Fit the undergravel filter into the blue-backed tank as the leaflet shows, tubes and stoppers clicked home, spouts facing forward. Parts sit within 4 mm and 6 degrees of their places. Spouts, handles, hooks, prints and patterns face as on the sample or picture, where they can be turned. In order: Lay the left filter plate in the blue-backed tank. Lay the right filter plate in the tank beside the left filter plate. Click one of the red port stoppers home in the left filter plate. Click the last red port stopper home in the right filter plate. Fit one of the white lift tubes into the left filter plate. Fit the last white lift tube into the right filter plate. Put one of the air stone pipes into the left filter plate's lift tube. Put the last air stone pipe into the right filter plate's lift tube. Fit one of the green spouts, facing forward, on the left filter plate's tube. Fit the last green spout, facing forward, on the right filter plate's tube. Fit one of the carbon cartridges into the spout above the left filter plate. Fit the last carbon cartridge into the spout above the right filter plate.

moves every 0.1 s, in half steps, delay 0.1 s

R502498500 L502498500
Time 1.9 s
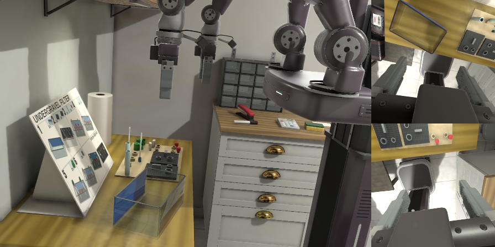C516 R520557585501600500494500600094e560444577 L487552490499600500493500600094e542453484

L512498492500498500500
L526498477500496500500
L543498461500494500500
L559498445500492500500
L571498435500490500500
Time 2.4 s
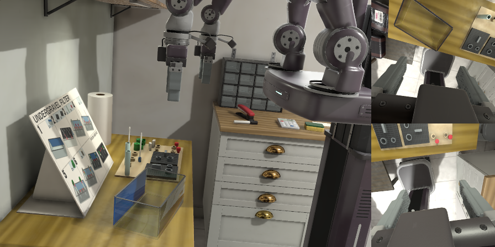C516 R520557585501600500494500600094e560444577 L495552482499600500489500599094e548449480

L577498430500488498500
L577498430500488498500
L577498428498488498500
L577500428498488498500
L579500428500488498500
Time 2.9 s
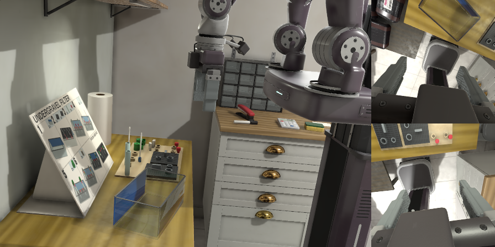C516 R520557585501600500494500600094e560444577 L516552463499600501478499598094e561443472

L575498432500488498500
L571498437498488498500
L557498449498490498500
L541498463498494498500
L524498480
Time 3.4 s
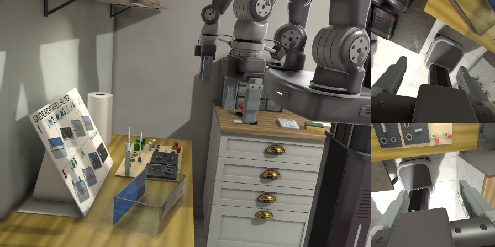C516 R520557585501600500494500600094e560444577 L532552447500600501469499595094e570440467

L510500492
L502500498498498500500
hold
L500498500500500500500
hold
L502498500 B500501500
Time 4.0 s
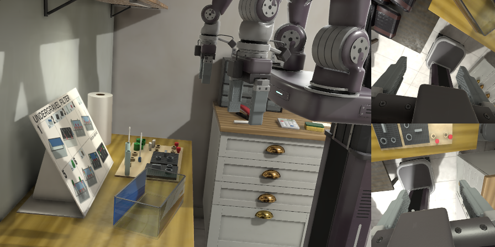C516 R520557585501600500494500600094e560444577 L533552446500600500468500595094e570440467

B501502499
B502503499
B502504499
B502505499
B502506498
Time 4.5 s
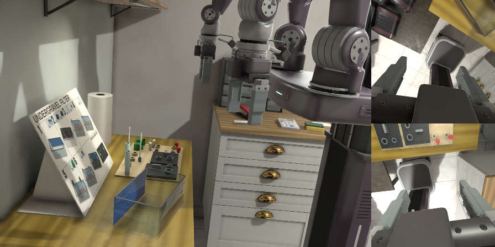C516 R519557584501600500495500600094e560444576 L532552445500600500469500595094e570440465

B503507498
B503508498
B504508498
B504508497
B504509497
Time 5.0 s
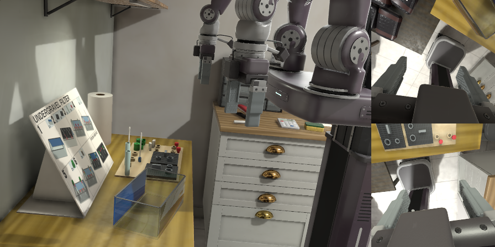C516 R518557580501600500495500600094e559444572 L530552441500600500469500595094e567440461

B504510497
B504509497
B504509497
B504510497
B504510497
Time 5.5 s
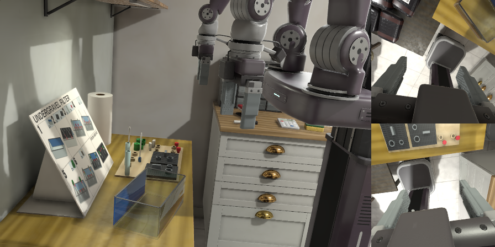C516 R517557576501600500497500600094e557444567 L527552437500600500470500596094e565440456

B504509498
B504509498
B504509497
B503508497
B503507498
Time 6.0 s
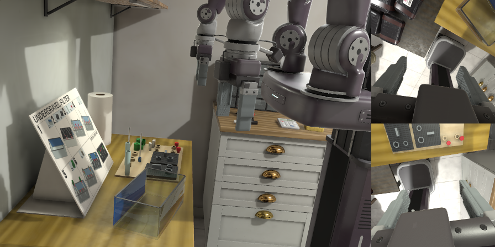C516 R516557571501600500498500600094e556444562 L524552433500600500471500596094e562440451

B503507498
B503506498
B502505499
B501504499
B501503499
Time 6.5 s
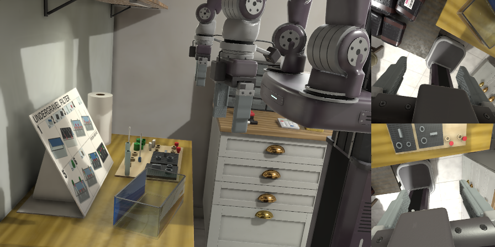C516 R514557569501600500498500600094e555444560 L523552430500600500472500596094e561440448

B501502499
hold
hold
hold
hold
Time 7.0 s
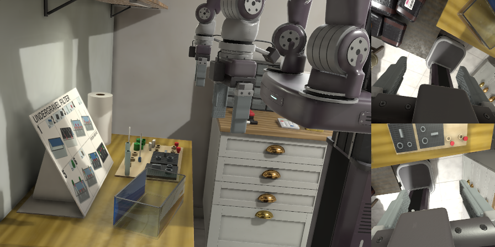C516 R514557568501600500498500600094e555444559 L522552429500600500472500596094e561440448

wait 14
B501500500
B506499500
B514498500
B516499500
hold
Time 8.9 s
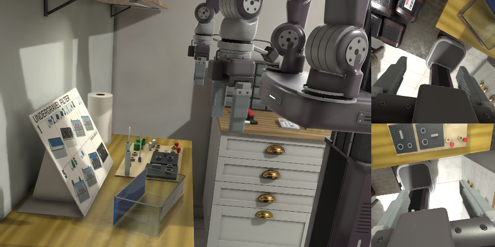C516 R511557569500600500498500600094e550444560 L519552430500600500472500596094e556440448

hold
hold
hold
hold
hold
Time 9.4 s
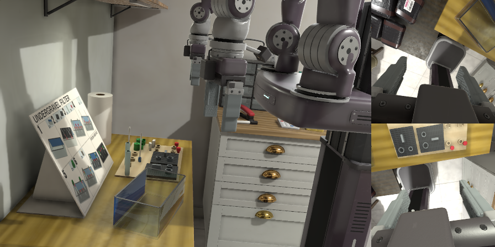C516 R511557568500600500498500600094e550444559 L518552430500600500472500596094e556440448

hold
hold
hold
R504496500500498500460
R496486502500492500460
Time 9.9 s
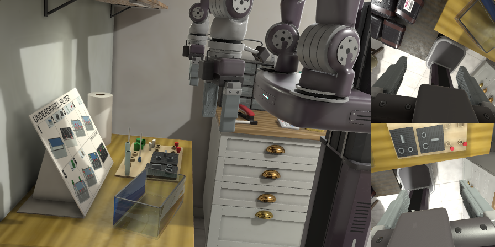C516 R510557568501600500498500600094e550444559 L517552430500600500472500596094e555440448

R488476503500486500460
R478482505500482500470
R466494508500478500500
R455518511500468500500
R447540513500458502500
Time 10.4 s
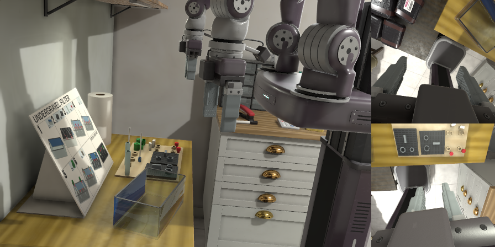C516 R502555570501600500478500597033e545445560 L517552430500600500472500596094e556440448

R451566511500448502500
R459588511500442502500
R468600508500438502500
R478602505500436502500
R486602503502438504500
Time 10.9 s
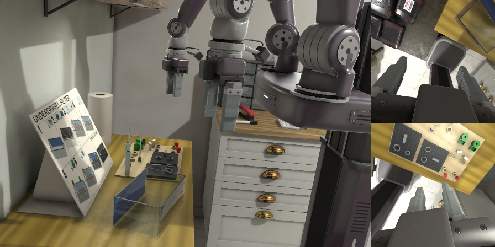C516 R491579573502600500430501571033e525462565 L517552430500600500472500596094e556440448

R492604502502438504500
R494604502500436502500
R496602502500438502500
R500598500500442502500
R502586500500450502500
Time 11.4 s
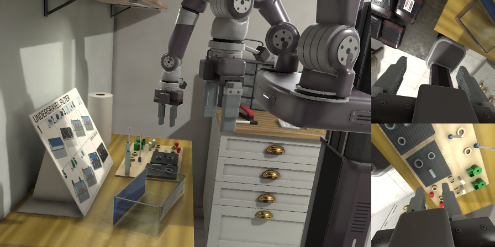C516 R489605573501600500404501526033e512484568 L517552430500600500472500596094e556440448

R502566500500464504500
R502542500500478504500
R502520500
hold
hold
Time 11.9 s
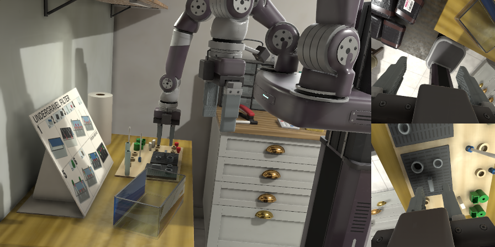C516 R489618573500600500400500502033e509494568 L517552430500600500472500596094e556440448

R502498500500498500500
hold
R504506500500500500500
R508520502500502500500
R508530502
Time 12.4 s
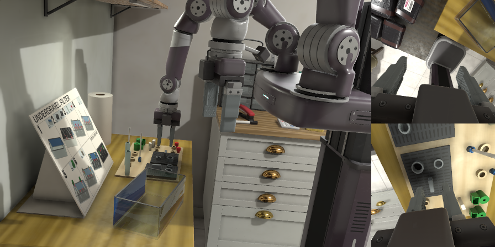C516 R489620573500600500400500502033e509496569 L517552430500600500472500596094e556440448

R508536502500502500500
R506536500
R504530500
R502520500
hold
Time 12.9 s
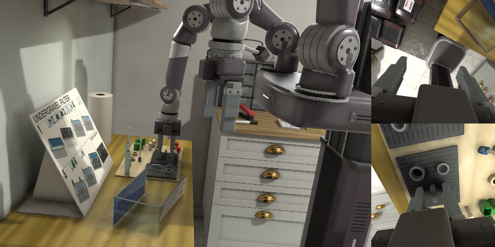C516 R490629573501600500400501503033e508504569 L517552430500600500472500596094e556440448

hold
R502498500500500502467
hold
hold
hold
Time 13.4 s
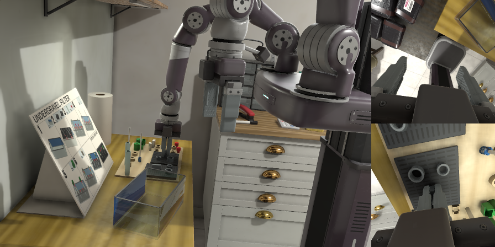C516 R491629573500600500400500503007e508504569 L517552430500600500472500596094e556440448

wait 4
R500496500
hold
hold
hold
R502484500500504500500
R502466496500510500500
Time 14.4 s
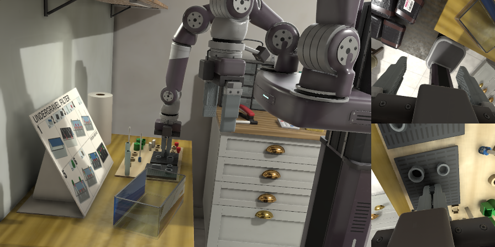C516 R490627573500600500400500504007e508503569 L517552430500600500472500596094e556440448

R503444484500522500500
R502430468500534500500
R499428444500540498500
R497436422498544498500
R496450406498546500500
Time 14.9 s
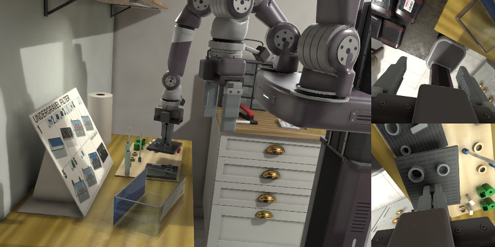C516 R490611562500600500406500535007e511487559 L517552430500600500472500596094e556440448

R496462398498548500500
R498472396498548498500
R497480394498548500500
R497486392498546500500
R498492396496544500500
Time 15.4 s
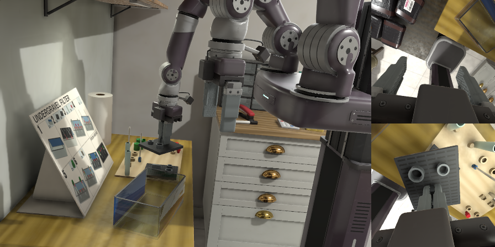C516 R489604534500600501431499572007e514481539 L517552430500600500472500596094e556440448

R499496412496538500500
R498496428498532500500
R498498434498530500500
R498500432498530500500
R499498416498536500500
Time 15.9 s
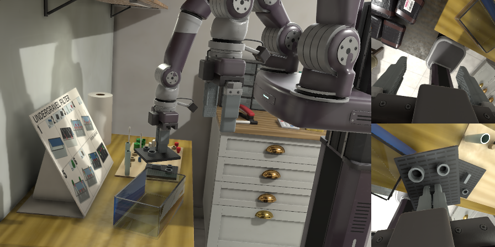C516 R487603511500600501461499592007e516483525 L517552430500600500472500596094e556440448

R498498400498542500500
R497498394498546500500
R497500394498548500500
R498500396498546500500
R498500398498544502500
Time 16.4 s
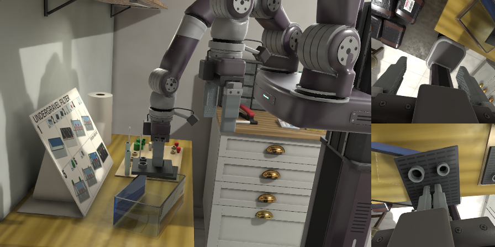C516 R486603485500600501499499600007e520491509 L517553429500600500472500596094e556440448

R498500404498544502500
R499500416496538500500
R498504442496526500500
R498508470498514500500
R499506488
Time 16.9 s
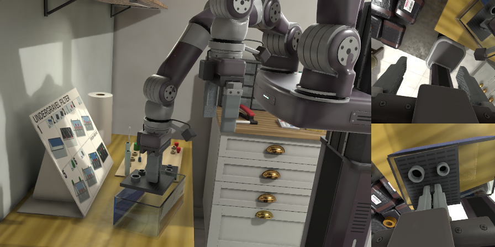C516 R485605465500600501529499596007e522500500 L517553429500600500472500596094e556440448

hold
hold
hold
R502498502
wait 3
R500500502505500512500
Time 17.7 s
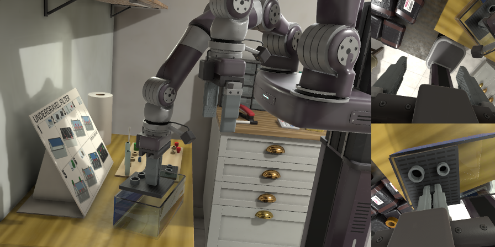C516 R485605465500600500529500596007e522501500 L517553429500600500472500596094e556440448

R500502502509502523500
R502506498510502529500
R504512496510500527500
R506518494505498518500
R506526494
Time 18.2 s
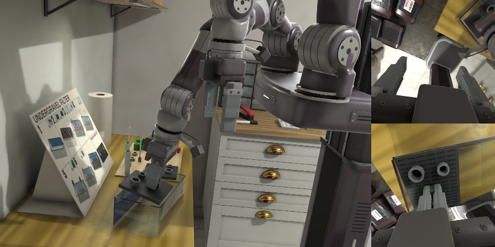C516 R485608464479597508530498596007e529502496 L517552429500600500472500596094e556440448

R504532496500500500500
R502536494498500494500
R498540494495500484500
R496540496490500475500
R496536496490500475500
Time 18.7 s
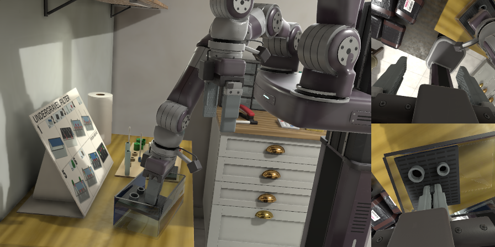C516 R485619462490599505530498595007e525514496 L517552429500600500472500596094e556440448

R496532498491500479500
R500530500
R502528502498500496500
R502520502
R502516504
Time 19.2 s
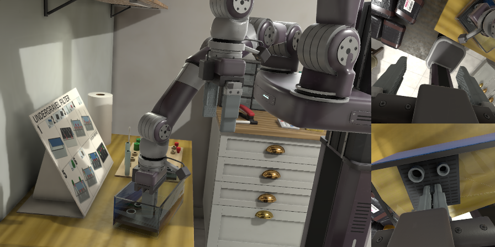C516 R485628461500600502530498596007e522526498 L517552429500600500472500596094e556440448

R500512504
R500510502
R502506502
hold
hold
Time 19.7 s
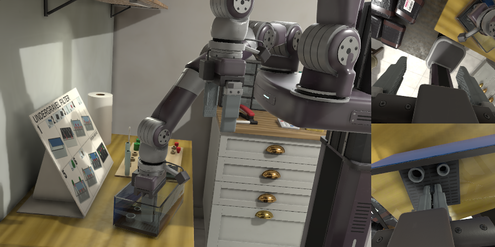C516 R484630462500600501529499596007e522528499 L517552429500600500472500596094e556440448

R502504502500500502520
hold
hold
hold
R502490504
R502474504
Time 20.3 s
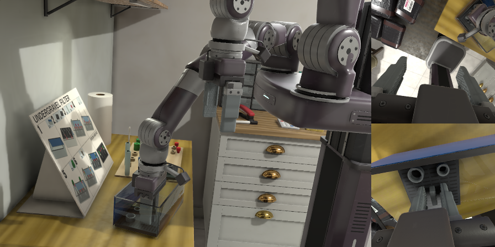C516 R485630462500600501529499596027e523527499 L517553429500600500472500596094e556440448

R501450512500498500500
R502430526500494500500
R501422548500492500506
R503428574502492500500
R502444592502492498500
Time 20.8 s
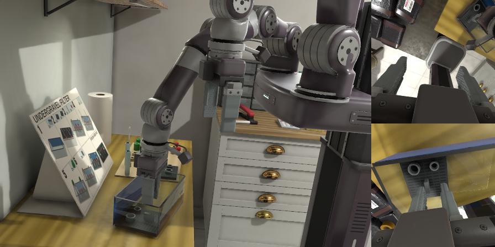C516 R485614469499600500525500597033e520504502 L517553429500600500472500596094e556440448

R500460602500492498500
R501474608500492500500
R503484612502492500500
R503492610502492500500
R501498610502494500500
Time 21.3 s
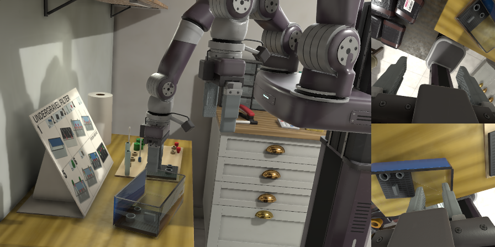C516 R485606497499600500517500599033e516489518 L517553429500600500472500596094e556440448

R501502612502494500500
R501506612502492500500
R503514612502492498500
R501522610502492500500
R502534596502492500500
